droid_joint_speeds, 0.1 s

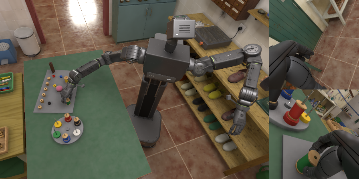R joints -36 36 48 96 61 -45 -16, 303 -618 46, 17 -7 -98, 92 -36 18, 29, tips 13 19 104, 20 60 105, 5 60 105, -8 34 55, -18 33 50. L joints 32 122 -31 126 101 -43 23, 393 410 333, 0 0 -100, -100 0 0, 81, tips 13 10 103, 18 -89 104, 3 -90 105, -11 -90 102, -24 -88 86. Torso joints 816. Base. Camera 920 -145 1156, -61 -1 -79, -18 98 12

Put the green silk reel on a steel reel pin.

[0.00, 0.05, 0.04, 0.07, -0.04, -0.08, 0.11, 0.85, -0.001, 0.011, -0.006, 0.000, 0.000, 0.000, 0.000, 0.000, 0.000, 0.000, 0.000, 0.000, 0.000, 0.000, 0.000, 0.00, 0.00, 0.00, 0.00, 0.00, 0.00, 0.00, 0.00, 0.000, 0.000, 0.000, 0.000, 0.000, 0.000, 0.000, 0.000, 0.000, 0.000, 0.000, 0.000, 0.000, 0.000, 0.000, 0.000, 0.000, 0.000, 0.00]
